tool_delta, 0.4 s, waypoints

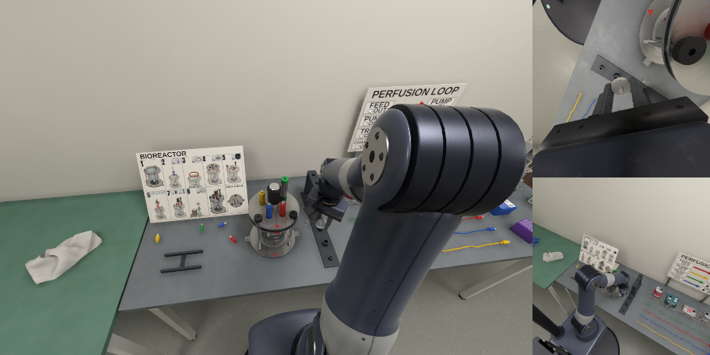R 180 581 395, 0 100 0, -84 0 54, 31. Base. Head -7 44. Camera 763, 0 69 72, 100 0 0

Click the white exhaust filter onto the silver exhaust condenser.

R498588376500500500469 B500500500
